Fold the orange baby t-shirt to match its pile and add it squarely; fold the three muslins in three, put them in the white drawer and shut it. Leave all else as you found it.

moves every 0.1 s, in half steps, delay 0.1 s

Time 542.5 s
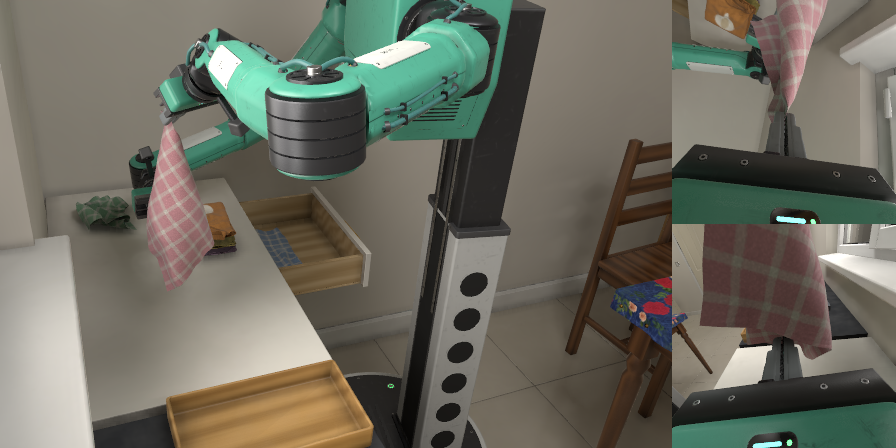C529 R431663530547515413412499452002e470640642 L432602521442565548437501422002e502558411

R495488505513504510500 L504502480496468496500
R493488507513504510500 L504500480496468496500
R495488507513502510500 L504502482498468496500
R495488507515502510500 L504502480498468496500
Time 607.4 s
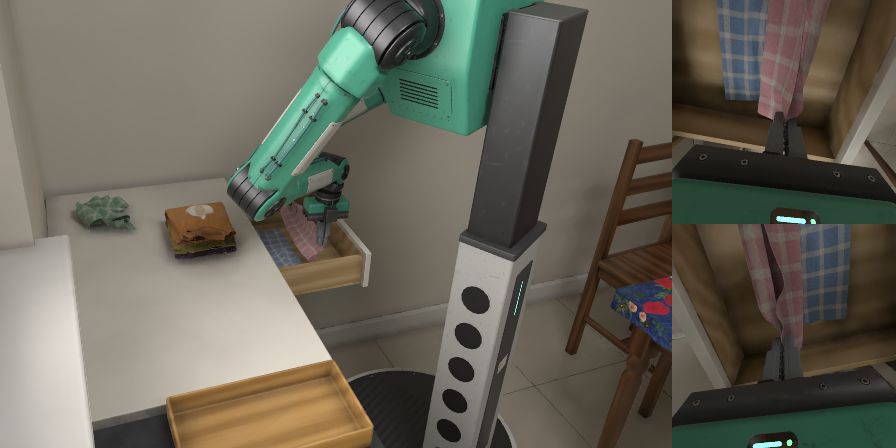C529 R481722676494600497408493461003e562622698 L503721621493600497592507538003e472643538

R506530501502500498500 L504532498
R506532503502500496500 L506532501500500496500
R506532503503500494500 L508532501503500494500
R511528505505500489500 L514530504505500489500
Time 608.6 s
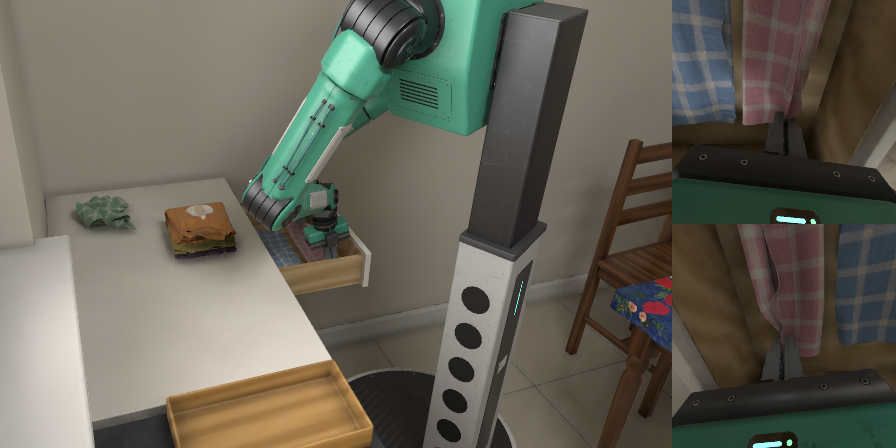C529 R490740680520598508410522462003e551628684 L512739624520598508590479538003e480647537

R506500501502500496500 L506502501502500496500
hold
hold
hold
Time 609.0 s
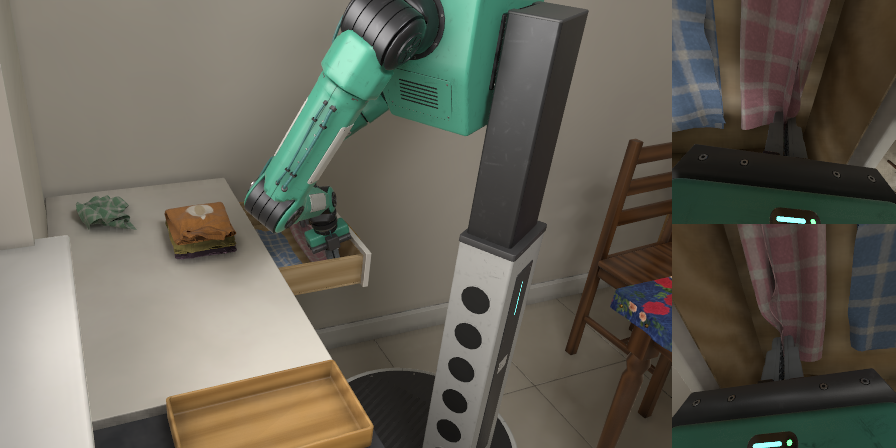C529 R492741681526596511411528463003e549629681 L514740625525596511589473538003e481648537

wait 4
R502498500500500500517 L502498498500500498517
hold
hold
hold
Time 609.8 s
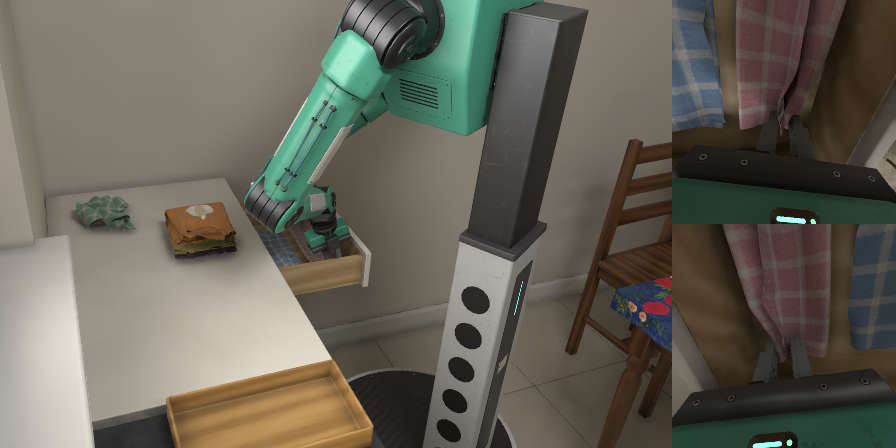C529 R492741681526596511411528463020e549629681 L514740625525596511588472538020e481648537

R500498496 L502498498
R500498496500498500500
hold
R504496498
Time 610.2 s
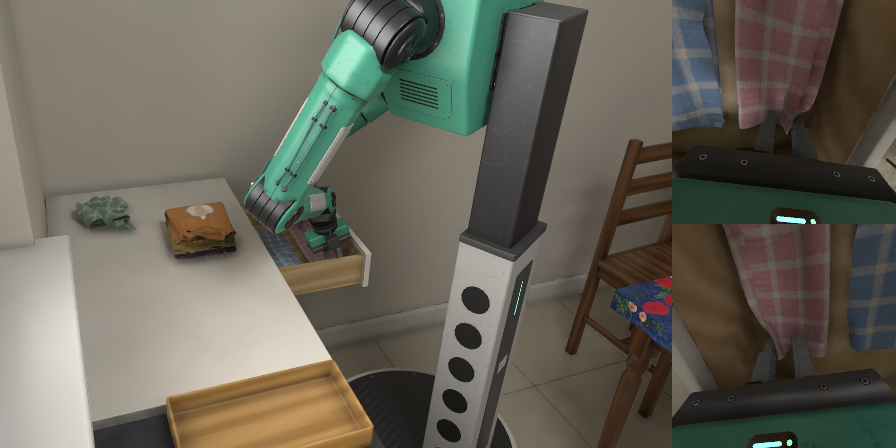C529 R491741680526596511412528462020e549629681 L514740625526596511588472538020e481648537

R506496501 L504498500
R510498503e499494508 L508498501
R512498503e501494508 L510498501
R512496503 L510498503
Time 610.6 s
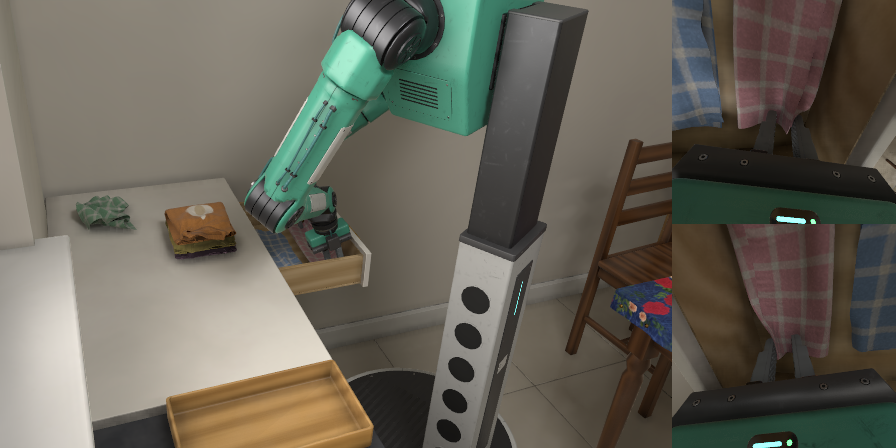C529 R492741681526596511412528462020e549628682 L514740625526596511588472538020e481648537

R512492503 L510494503
R512490503 L510490503
R510488503 L510488503e493496505
R510488503 L510488503
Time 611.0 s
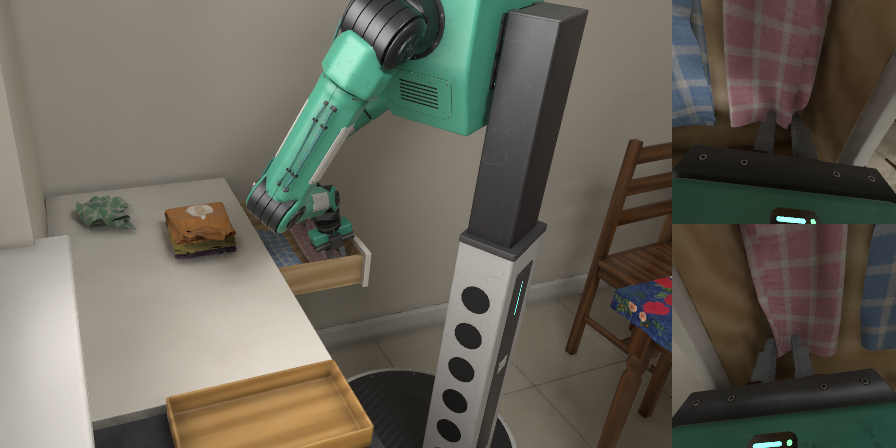C529 R495740682525596511412528462020e552628685 L516739626526596510588472538020e482648537

R508482503 L506484501
R502476500 L502478500
R500472498 L498474500
R500472498 L498472498
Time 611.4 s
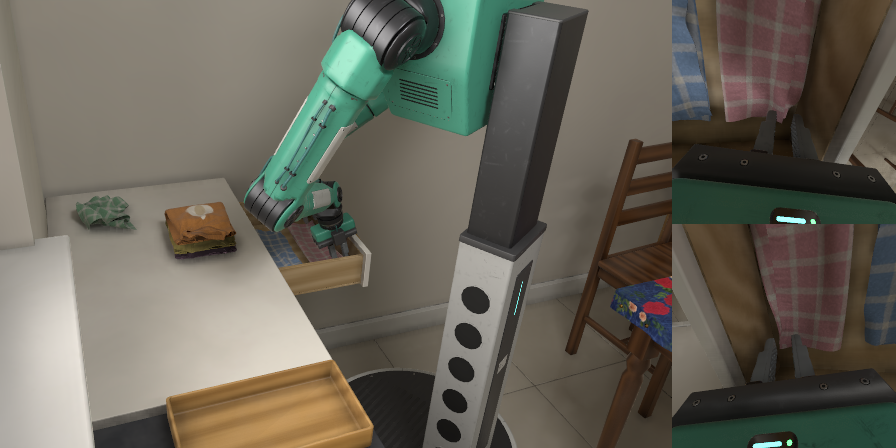C529 R496736682525596511412528462020e554626689 L517736626526596511588472538020e480648537

R496464496500500504500 L495464495498500504500
R491456493497500508500 L491454495497500508500
R489450495497500508500 L489450493497500508500
R487448492495500507500 L489450493497500508500
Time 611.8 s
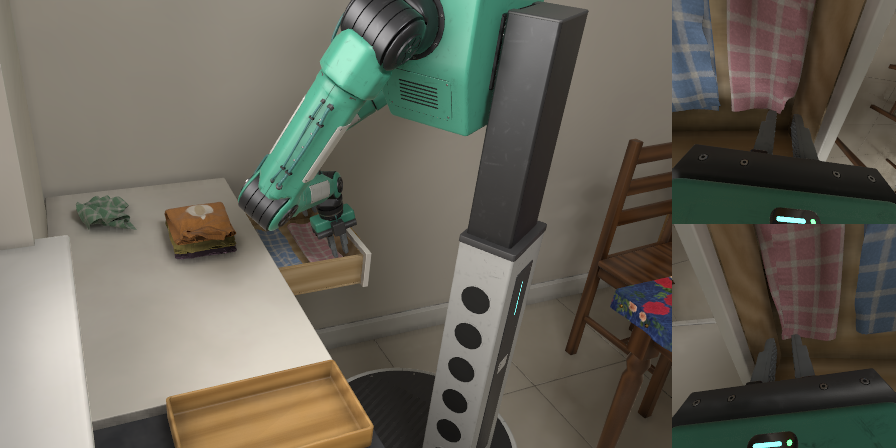C529 R495729682523597510411525462020e556623694 L516729626523597509589475538020e477646536

R487450492495500507500 L487450492497500510500
R487450492495500509500 L485450494495500509500
R485454492495500511500 L485456492495500511500
R485456492494500513500 L485458492494500513500e479486510
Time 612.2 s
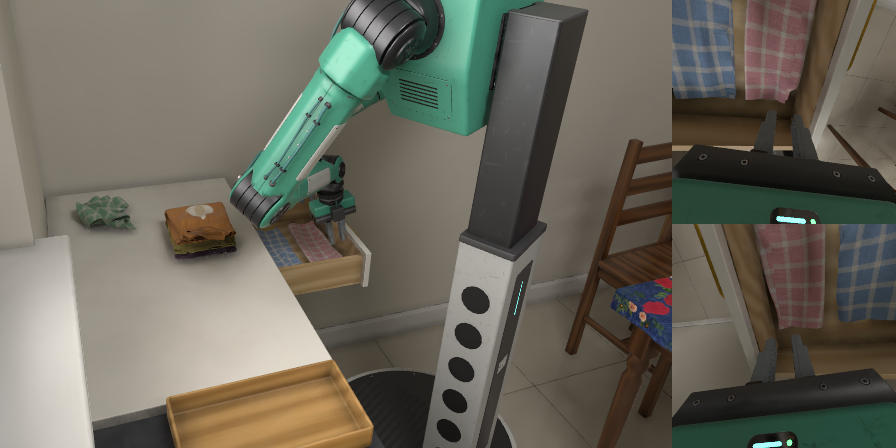C529 R491719680517598507410518461020e559619699 L513718624517598507590482539020e474644535

R485460490494500513500 L483460490494500513500
R483460490494500515500 L481460490492500515500
R483460490492500515500e512482519 L483460490492500515500
R485460490494500513500 L485462494494502513500
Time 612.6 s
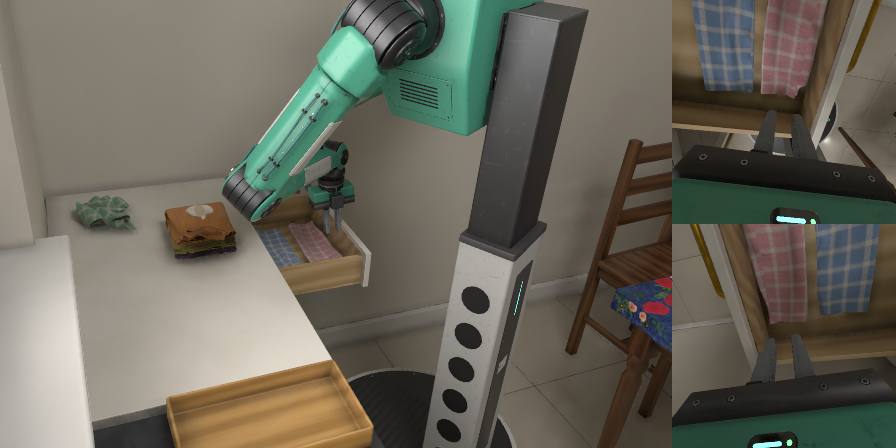C529 R488710679507600503408507460020e563616704 L509710623507600503592493539020e470642536

R491474493497500508500 L491476495497502508500
L496490496498500504500
hold
L502500498500500500500
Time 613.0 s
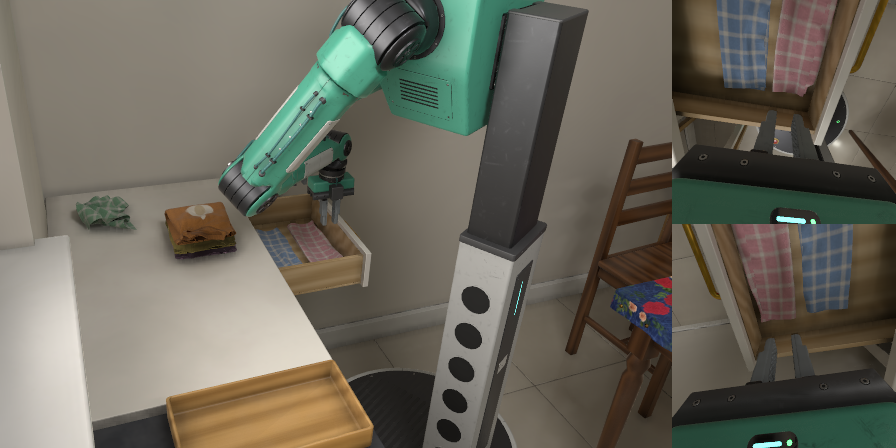C529 R486705678500600501408500460020e565613707 L507705622500600500592500539020e468640538

hold
hold
hold
L500500498
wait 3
R508482487500506500500 L475478491500490500503
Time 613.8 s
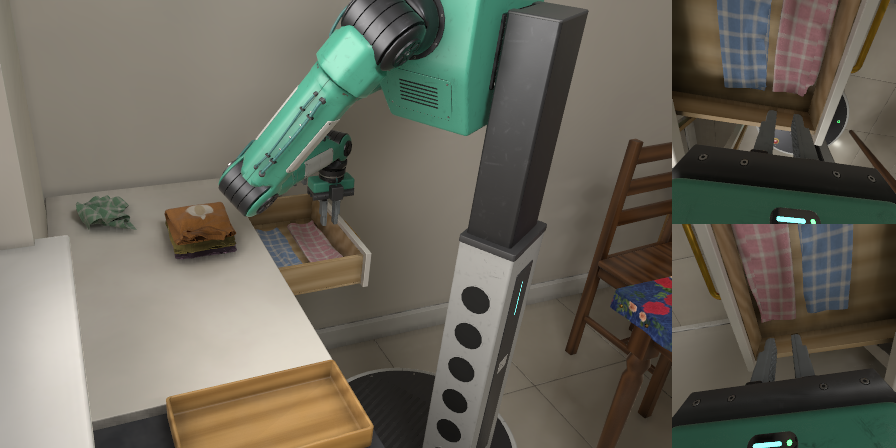C529 R486705678500600501408501460020e565613707 L507705622500600500592500539020e468640538

R515464478500512500503 L448458482500478500504
R517454474500516502500 L432448478500474500500
R517456474500516502500 L434450478500474500500
R517458474500516500500 L434450480500474500500
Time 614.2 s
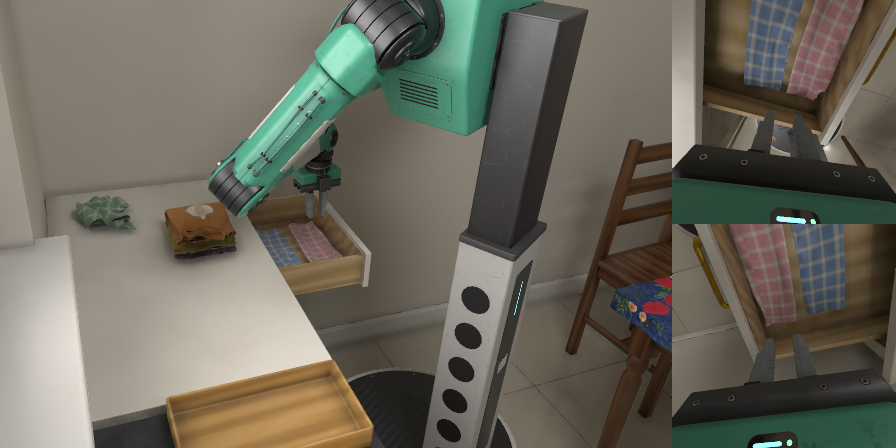C529 R488698674500600500405500468023e567612708 L496697619501600500585500552024e464638532

R515458474498514500503 L436450480500474502504
R515458474498514500500 L436450480500474502500
R517458474500514500500 L432452480500474500500e471472472
R517466474500516500500 L426464481500470500500e473474475
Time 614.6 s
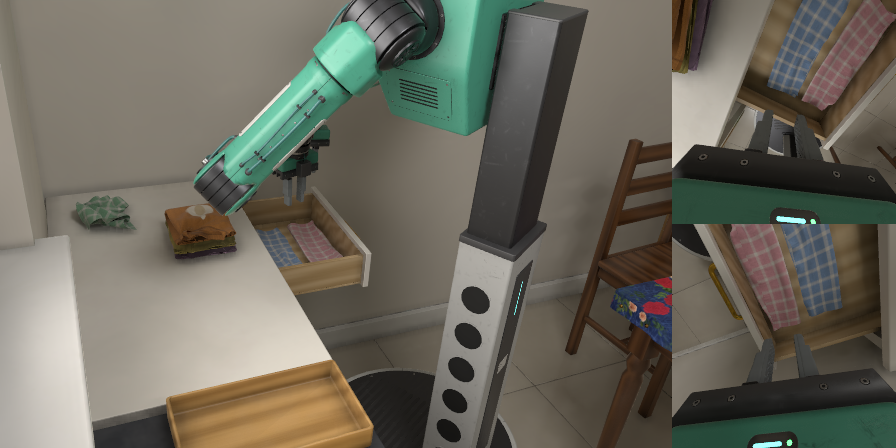C529 R491690668499600500402499479026e570611710 L482687615500600500574500567028e459634525

R517476474500516500500 L419476485500468500500
R517482472500518498500 L417484488500466500500
R517480472500518498504 L415486488500466502503
R517480472500516500500 L417486486500466502500
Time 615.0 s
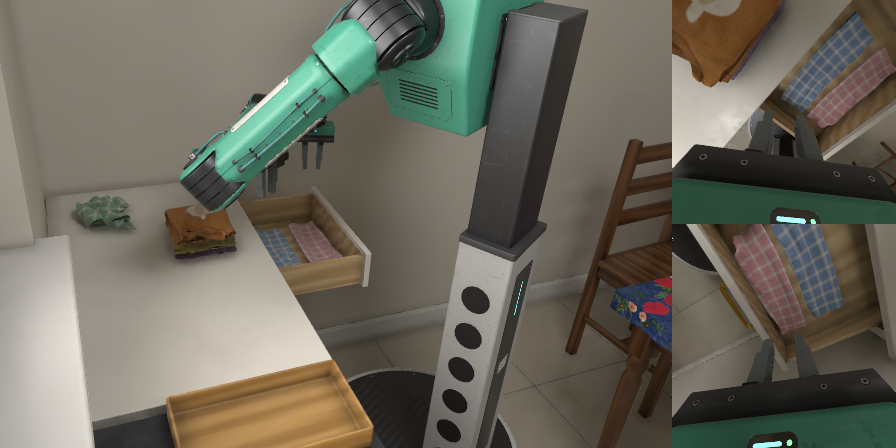C529 R494685663500600500400500491026e571611711 L465682612501600500556499583030e454629519

R519482472500516500500 L415484486500466502500
R517482472500518500500 L415484488500466500500
R517480472500518500500 L415484488500466500500
R517480472500516500500 L415486488500466500500
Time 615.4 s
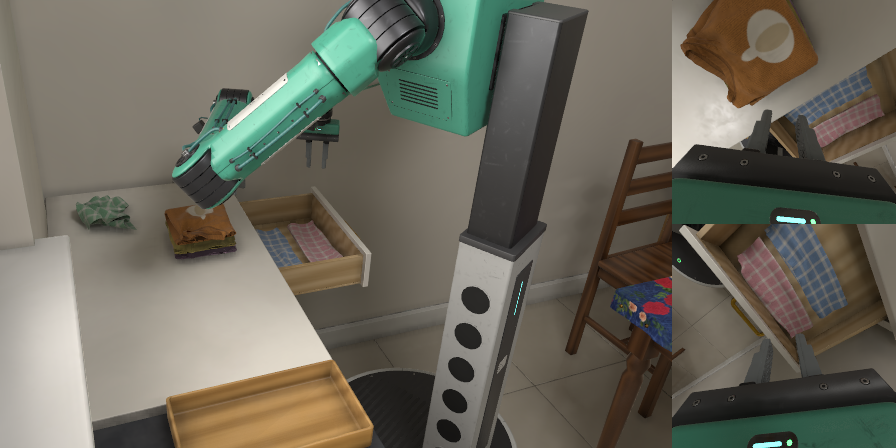C529 R498681657500600500400500504030e572612710 L447679609500600500534500594031e452626516

R517482474500516500503 L417488488500466502500
R515488478498514500500 L418498492500466502500
R512492483500510500500 L419510501500466502500e490490521
R510494487500510500500 L423518505500468500500
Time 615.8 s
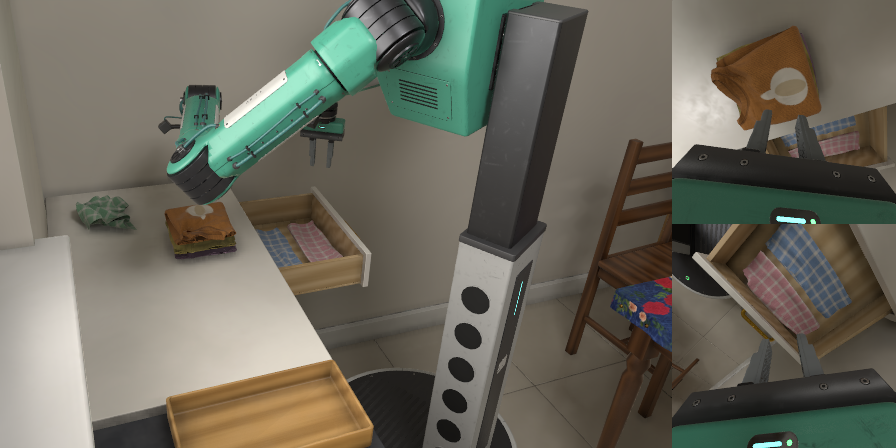C529 R501678652500600500401500515033e573614709 L429678608500600500509500600031e450623516

R509496489500510500500 L423520505500468500500
R512496487500510500500 L423518505500466502500
R512494487500508500500 L423516505500466502500
R510494487500508500500 L423518505500468502500
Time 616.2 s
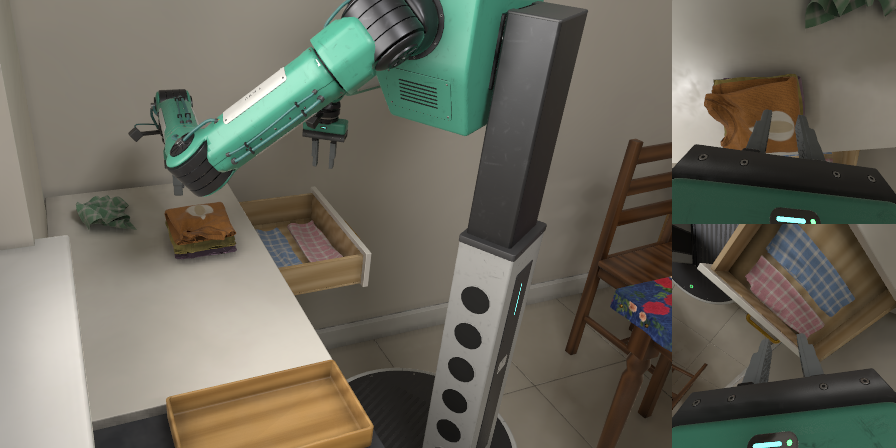C529 R502677649500600500402500522033e573615708 L412682609500600500485500599031e448622521

R510496487500510500500 L421518505500468502500
R510496487500510500500 L423518505500466502500
R509496489500508500500 L425520505500468502500
R507496493 L439538505500474502500
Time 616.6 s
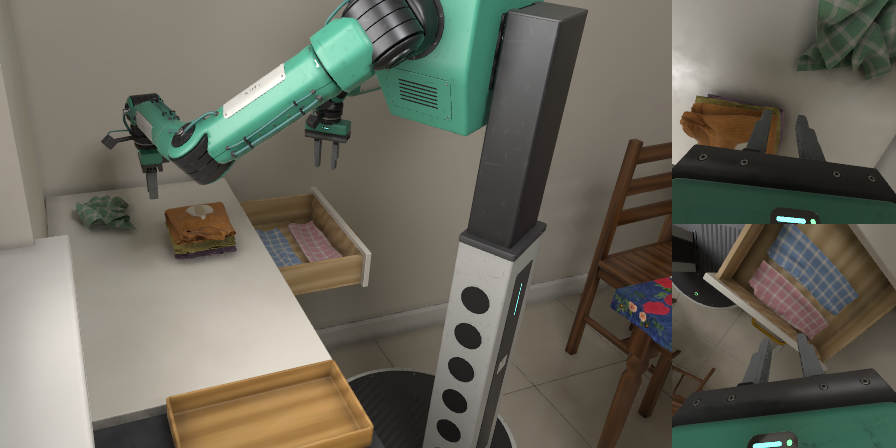C529 R504677647500600500404500528033e574617707 L395686610501600500461500592031e447621531

R504498496500502500500 L453556503500478502500
L462564502500480502500
L466560502502482502500
L480538502
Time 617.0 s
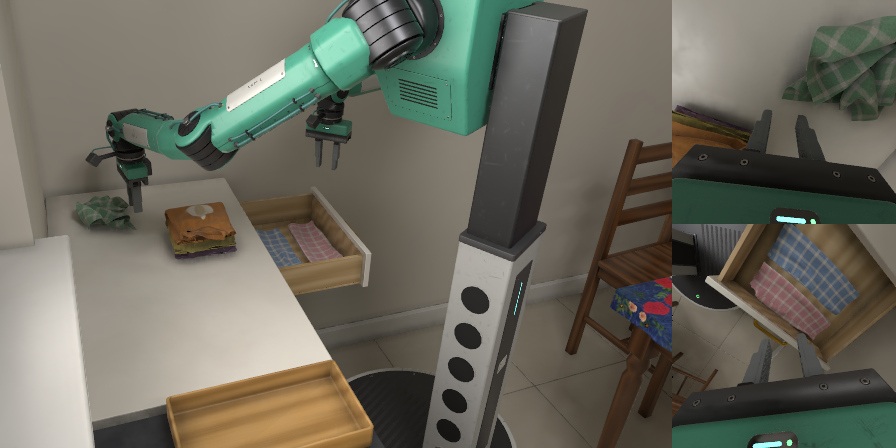C529 R504676646500600500404500530033e574617707 L385698611501600500447501585031e447620544

L494512499
L500498498500500502500
hold
hold
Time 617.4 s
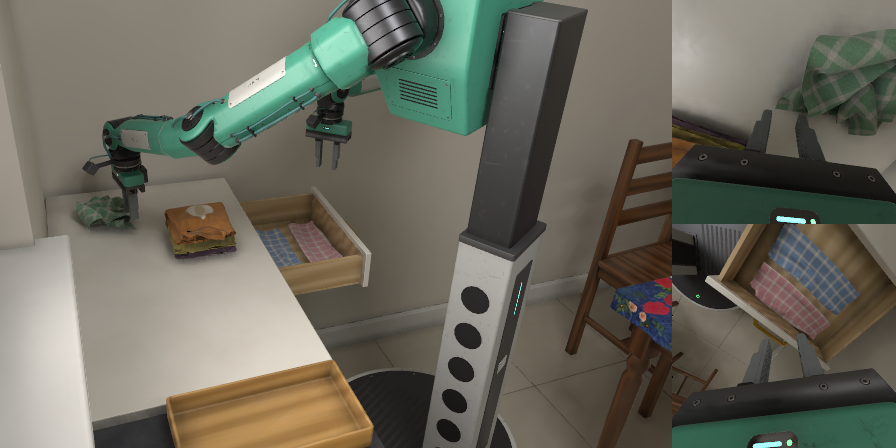C529 R504676646500600500404500529033e574617707 L383702611500600500444500583031e448619549

hold
hold
L504496500
hold
hold
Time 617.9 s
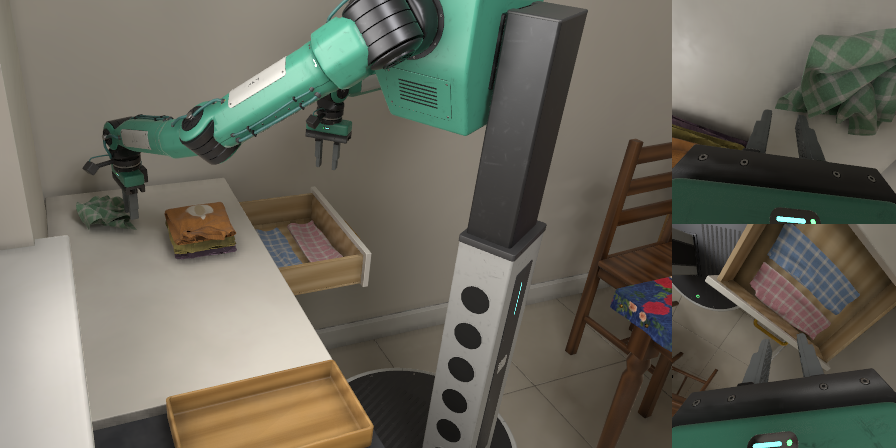C529 R504676646500600500404500529033e574617707 L383702611500600500444500583031e448619549

L504496498
hold
hold
L502506500500512500500
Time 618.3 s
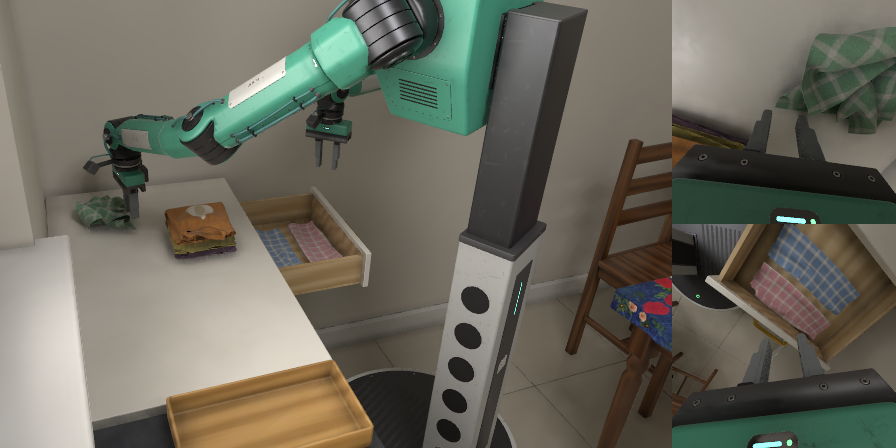C529 R504676646500600500404500529033e574617707 L383702611500600500444500583031e448619549

L502516500500526500500
L502520502500532500500
L500520502498532500500
L500520502498532500500
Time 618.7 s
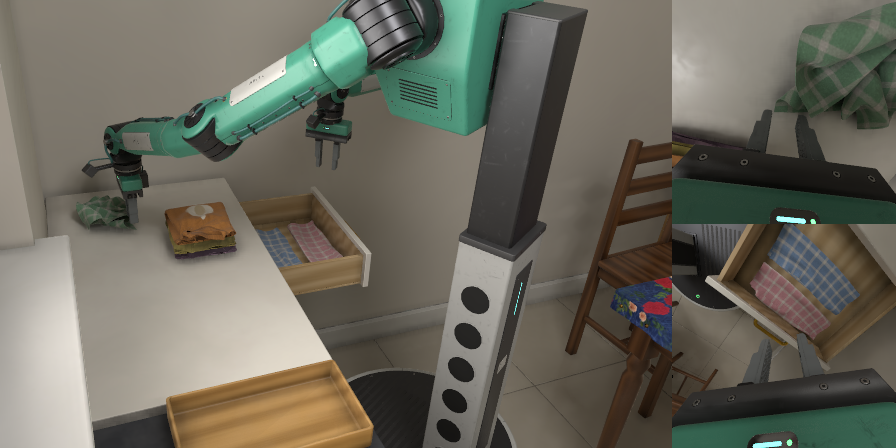C529 R504676646500600500404500529033e574617707 L383705612500600500460500592031e448618552

L502516502500528500500
L504510498500518500500
hold
L502496496
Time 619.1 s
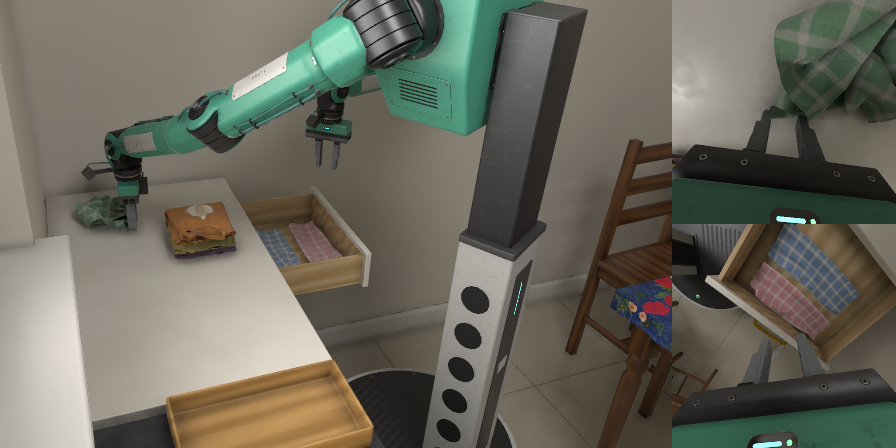C529 R504676646500600500404500529033e574617707 L383709612501600499476501597031e449617558

hold
L502496498500500500504
L504496498
L504496496
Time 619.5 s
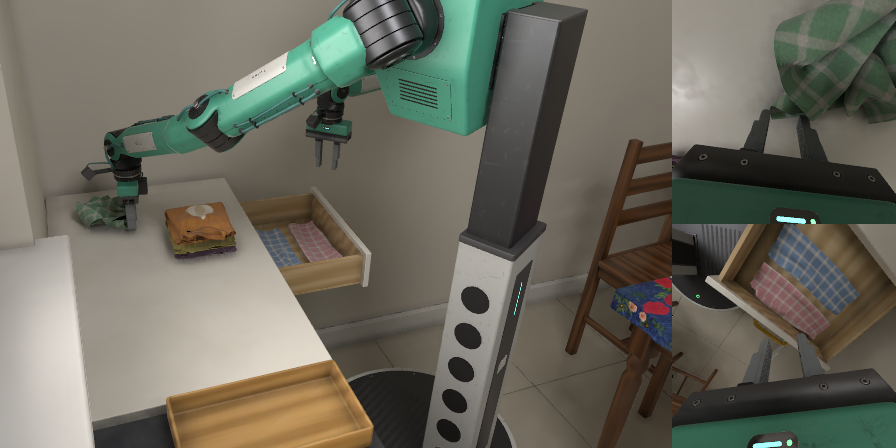C529 R504676646500600500404500529033e574617707 L382709612501600499476501597035e449616559

L505498495
L503500494
L503502494
L504504496
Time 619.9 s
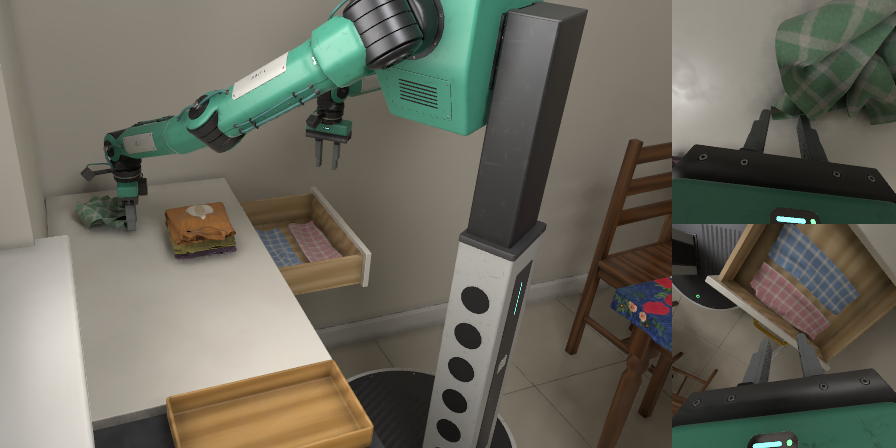C529 R504676646500600500404500529033e574617707 L382710612501600499476501597035e449616559

L504506498
L504506498
L506502499
hold
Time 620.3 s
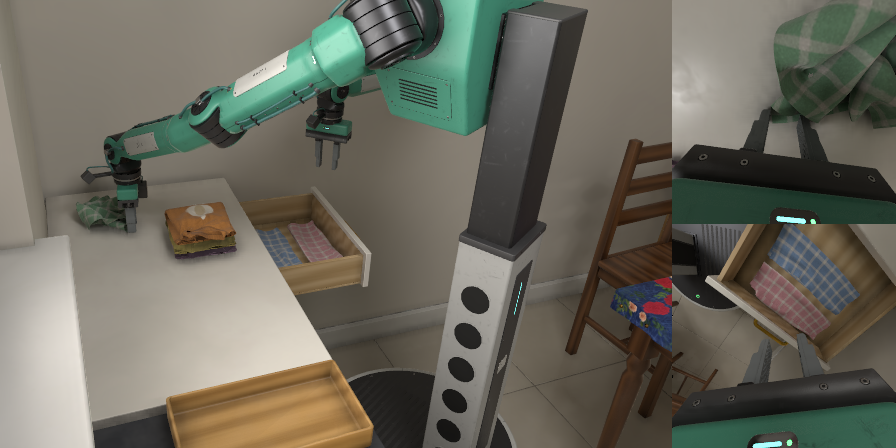C529 R504676646500600500404500529033e574617707 L382712612501600499476501597035e450615562

hold
hold
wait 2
L505496495
hold
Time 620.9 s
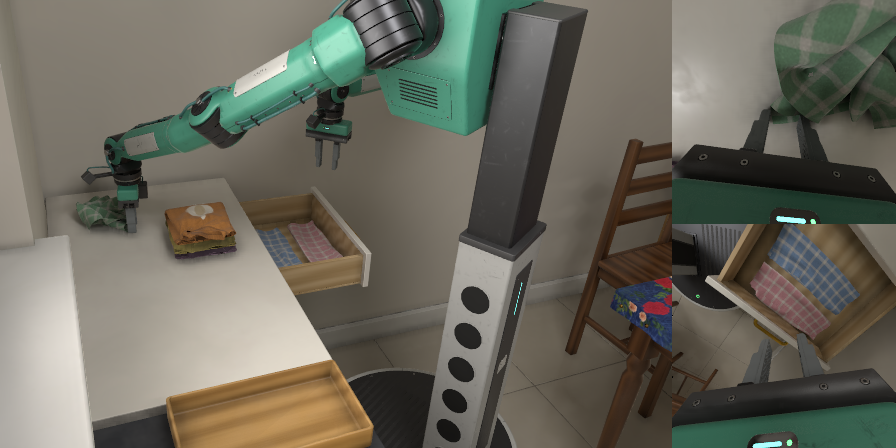C529 R504676646500600500404500529033e574617707 L382712612501600499476501597035e450615562

hold
L506496497
hold
hold
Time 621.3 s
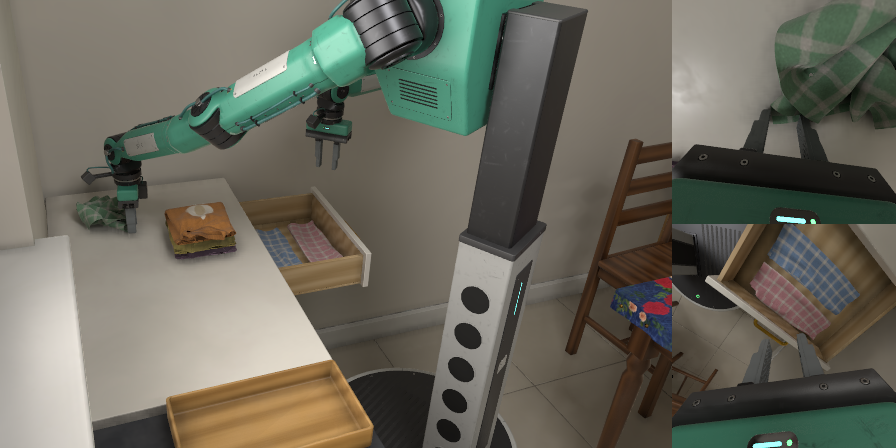C529 R504676646500600500404500529033e574617707 L382712611501600499476501597035e450616561

hold
L504498496
L504500496
hold
L504500496
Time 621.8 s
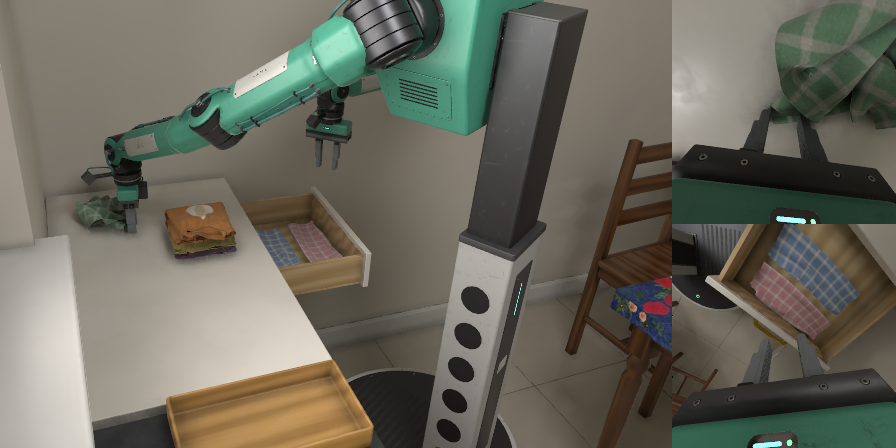C529 R505676646500600500404500529033e574617707 L382712611501600499476501597035e450616561

hold
hold
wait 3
L506500497500498500495
hold
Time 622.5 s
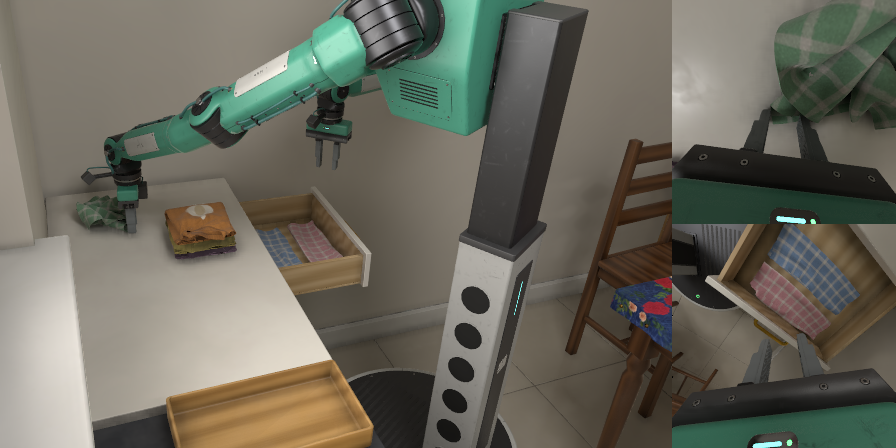C529 R505676646500600500404500529033e574617707 L382712611500600499476501597035e450615562

hold
hold
L505502495498500500496
hold
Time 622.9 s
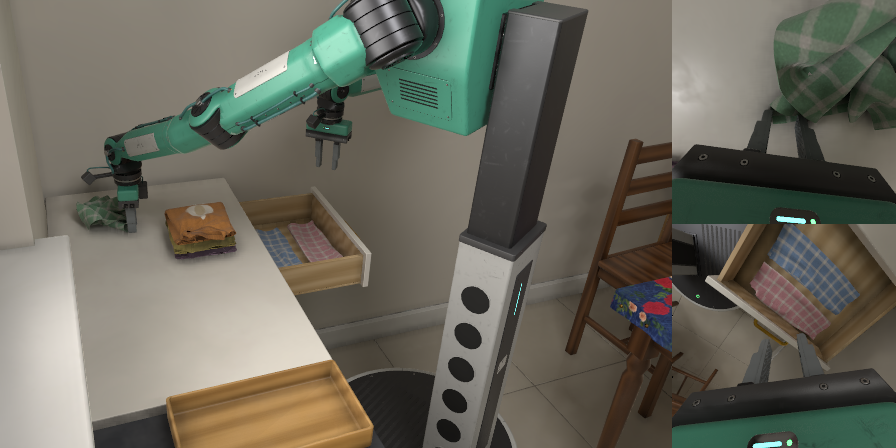C529 R505676646500600500404500529033e574617707 L382712612500600499475501597030e450616562

L507500495
hold
L507500493500500500496
hold
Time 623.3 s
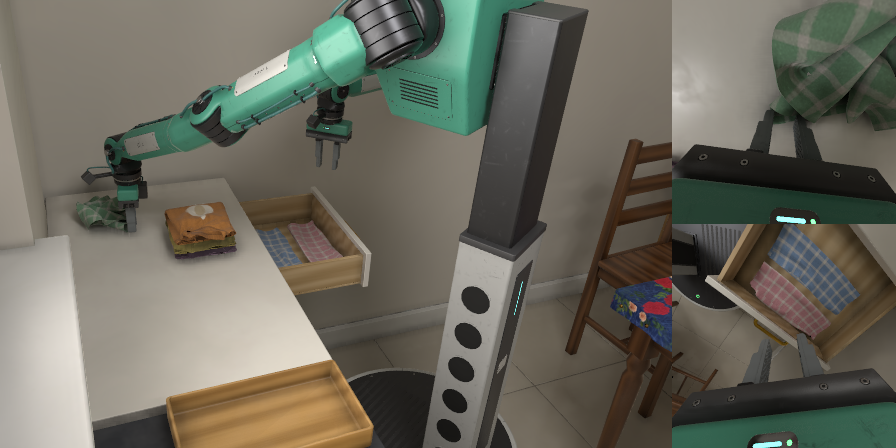C529 R505676646500600500404500529033e574617707 L382712612500600499475501597026e450615563

hold
hold
L506500497500500498496
hold
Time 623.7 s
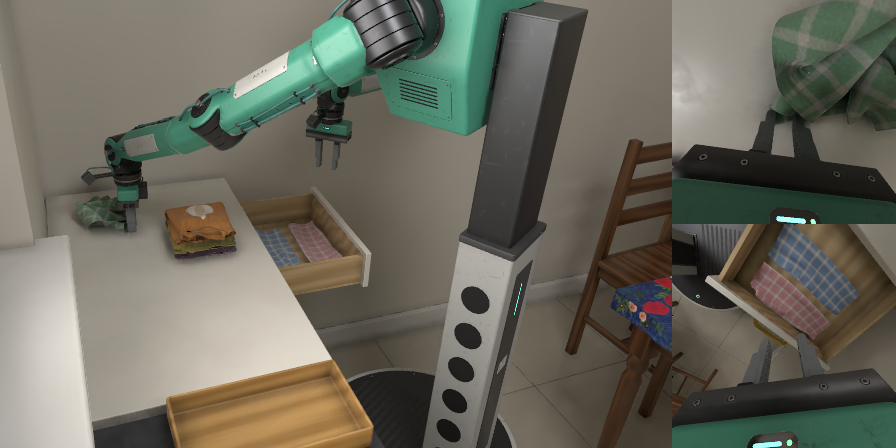C529 R505676646500600500404500529033e574617707 L382712611500600499475501597022e450616561

hold
L507502495
L507502495498500500496
L507500495
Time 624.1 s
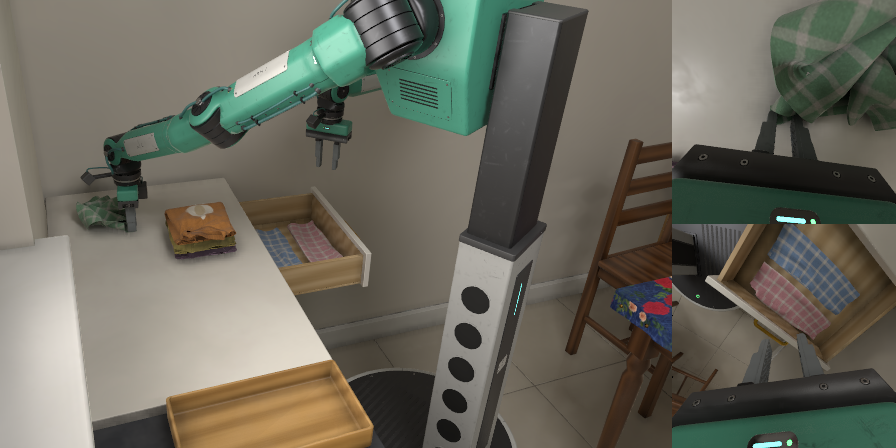C529 R505676646500600500404500529033e574617707 L382712612501600500475500597018e450615562

hold
hold
L507500495500500500496
hold
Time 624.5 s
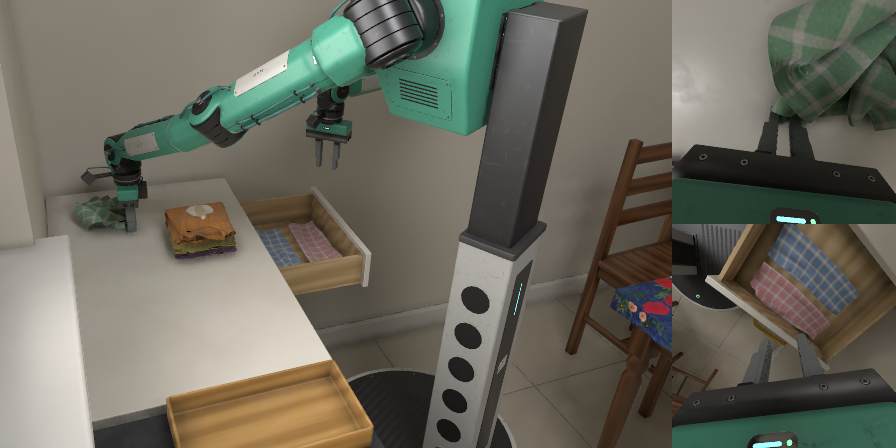C529 R505676646500600500404500529033e574617707 L382712612500600499475501597014e450615562

hold
L507502495
L507502495500500500497
hold
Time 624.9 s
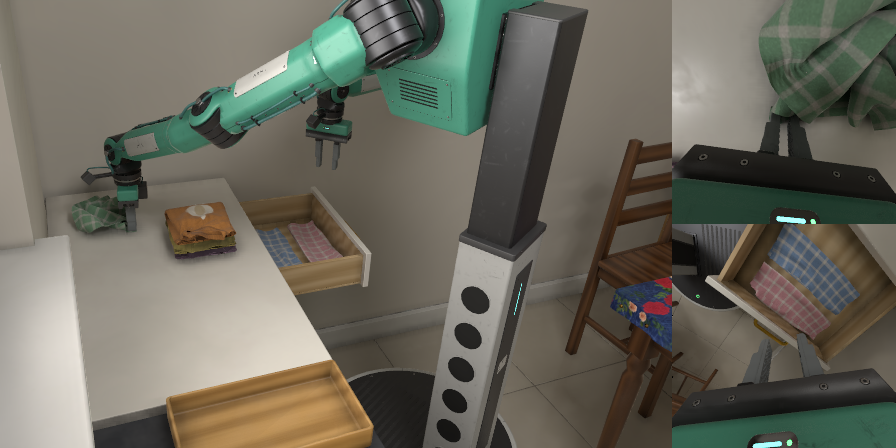C529 R505676646500600500404500529033e574617707 L382712612500600499475501597010e450615562

L507500495498500498503
hold
L507502495500500500495
L507500495
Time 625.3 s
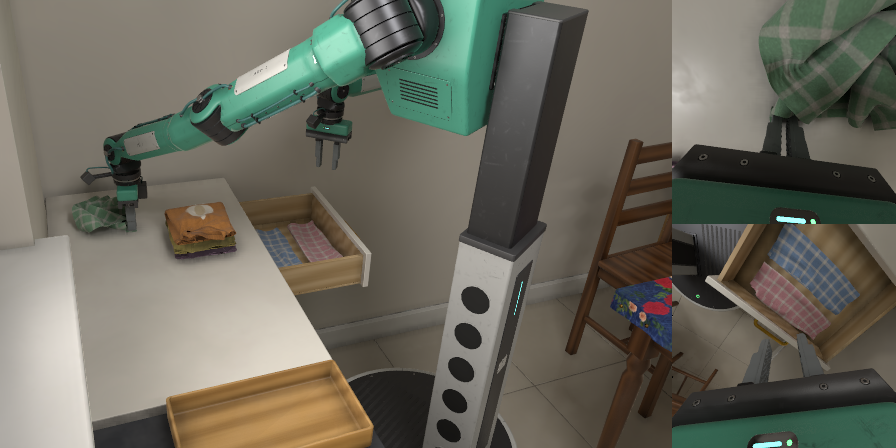C529 R505676646500600500404500529033e574617707 L382712612501600499475501597007e450614564

hold
hold
hold
L507502495
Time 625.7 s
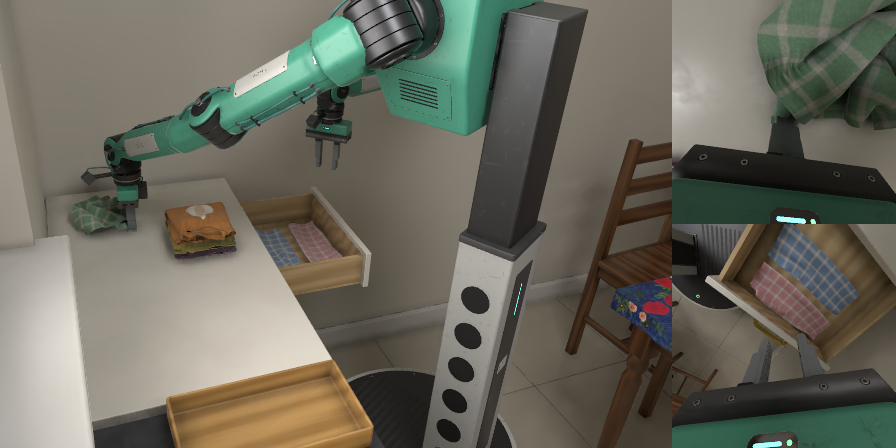C529 R504676646500600500404500529033e574617707 L382712612500600499476501597000e450616562

hold
hold
L507500495
hold
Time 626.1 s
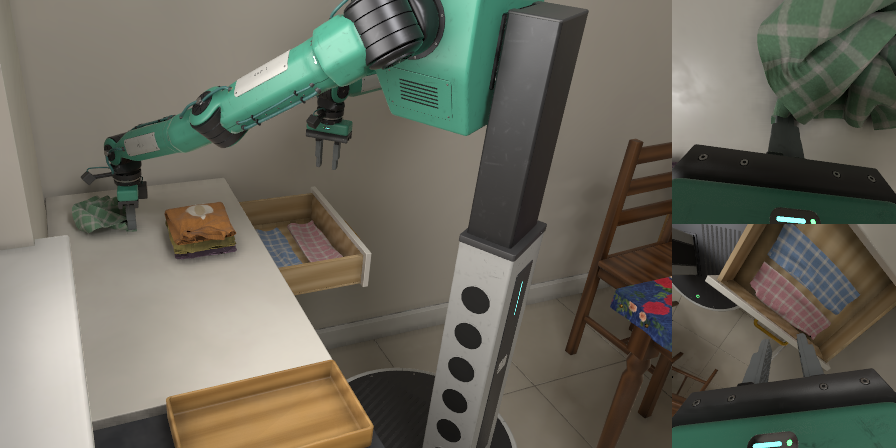C529 R505676646500600500404500529033e574617707 L382712612500600499475501597000e450615562

hold
L507502495
hold
L507500495
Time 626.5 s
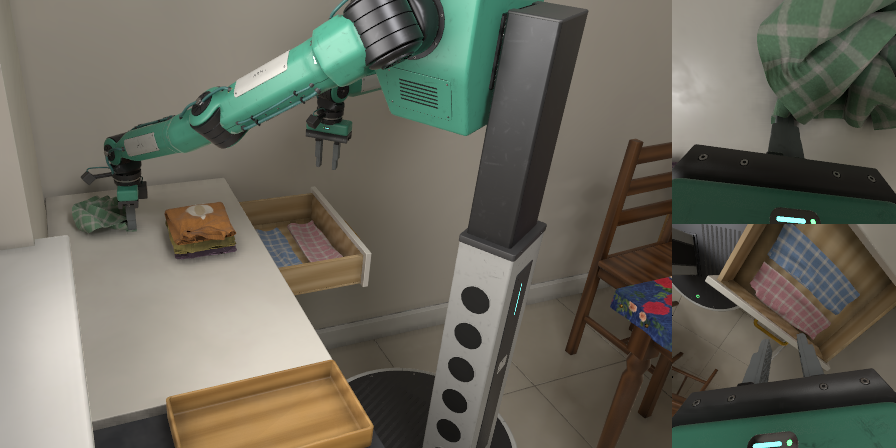C529 R505676646500600500404500529033e574617707 L382712612500600499475501597000e450615562

hold
hold
L507502495
hold
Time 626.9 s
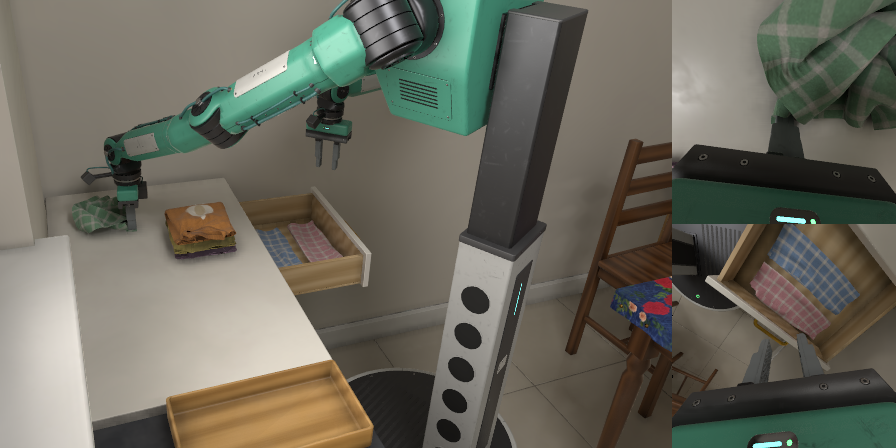C529 R505676646500600500404500529033e574617707 L382712612500600499476501597000e450615562

L507500495
hold
hold
L507502495
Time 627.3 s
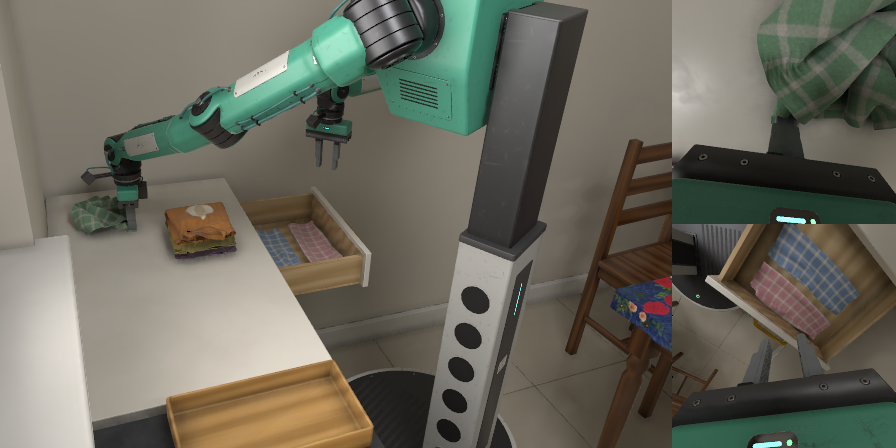C529 R504676646500600500404500529033e574617707 L382712612500600499475501597000e450615562

hold
L507500495
hold
hold
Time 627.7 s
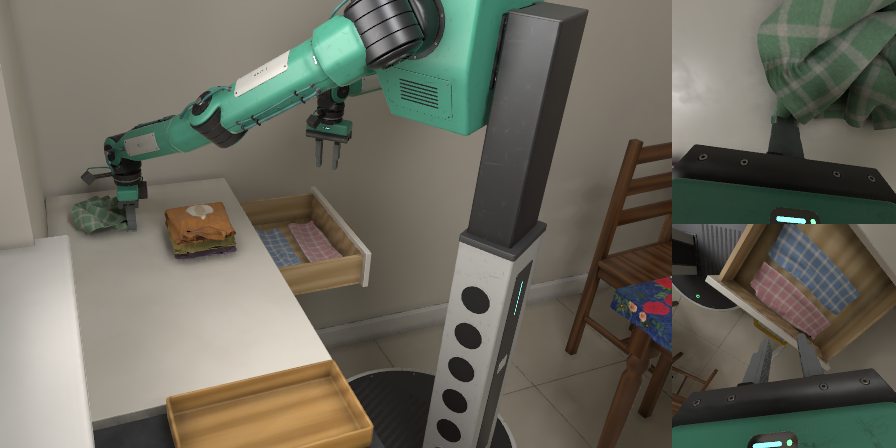C529 R505676646500600500404500529033e574617707 L382712612500600499475501597000e450615562

L507502495
hold
L507500495
hold
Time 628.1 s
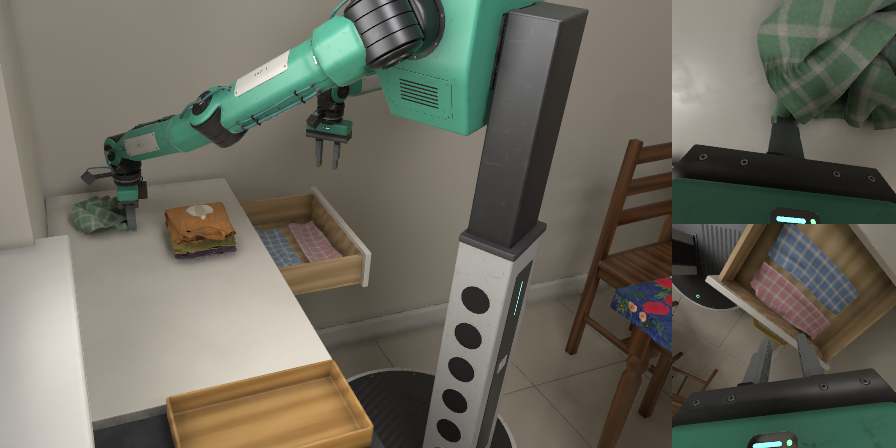C529 R505676646500600500404500529033e574617707 L382712612500600499475501597000e450615563

hold
L507502495
hold
hold
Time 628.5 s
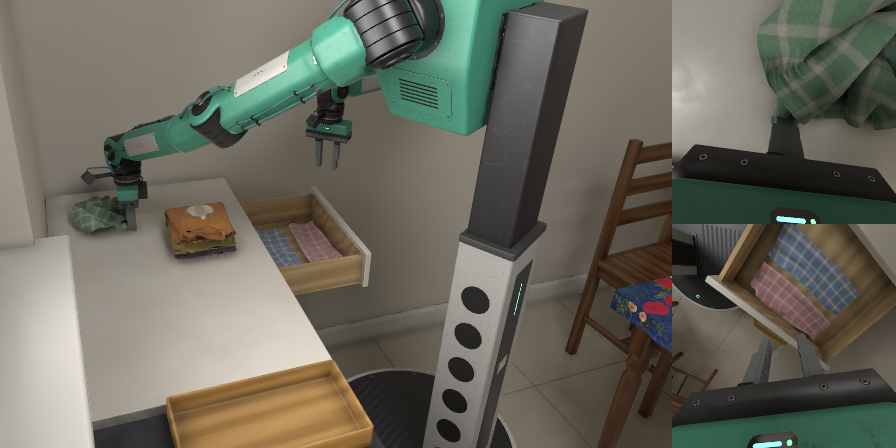C529 R505676646500600500404500529033e574617707 L382712612500600499475501597000e450615562

L507500495
hold
hold
hold
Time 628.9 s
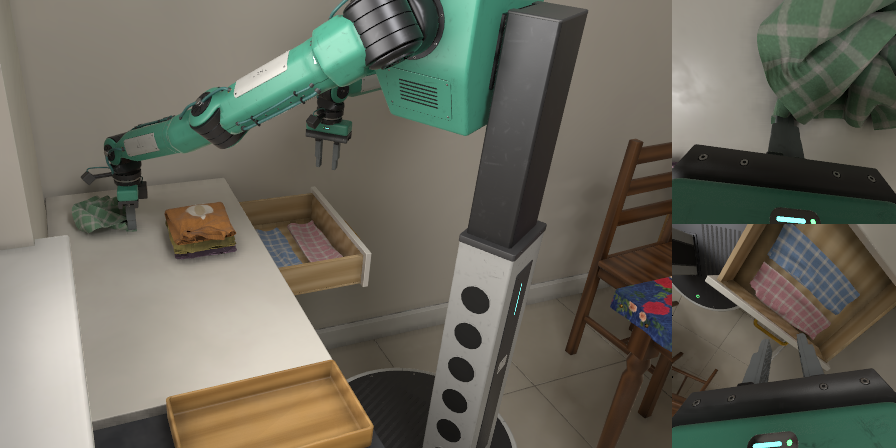C529 R504676646500600500404500529033e574617707 L382712612500600499476501597000e450616562

L507502495
hold
hold
L507500495
hold
